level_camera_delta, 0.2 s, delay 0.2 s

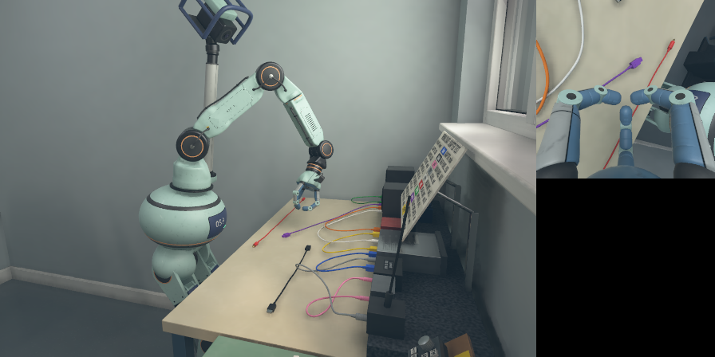R 109 407 1322, -38 82 -43, -92 -28 27, 15, tips 0 -16 133, 14 8 133, -13 8 133. Base. Camera 487, -1 21 98, 100 3 0

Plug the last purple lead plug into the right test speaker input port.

R471523484500511501499t500499500i501500500m500500500 B500500500
